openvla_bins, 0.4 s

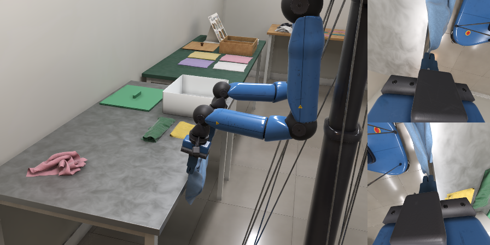R 109 71 1703, -21 90 38, -94 -30 18, 2. L 26 171 1454, -19 87 45, 94 30 -18, 2. Base. Camera 1612, 4 -92 -38

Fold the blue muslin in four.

103 137 137 127 130 123 15 103 138 136 126 129 125 0 128 128 128
